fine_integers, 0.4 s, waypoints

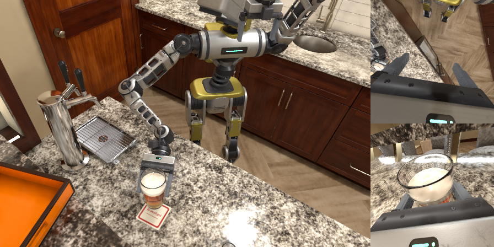R 630 -405 110, 91 -29 -31, -30 -95 0, 81. L 290 -2 466, 0 0 -100, 0 100 0, 110. Camera 1110 -411 881, -70 15 -69, 17 98 4
62998,-40550,10996,23739,-3602,17300,8125,28955,-214,46566,-23,-31413,25,11000

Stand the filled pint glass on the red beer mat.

65776,-41476,9644,23725,-3608,17323,7094,28847,-181,46603,-20,-31415,27,11000
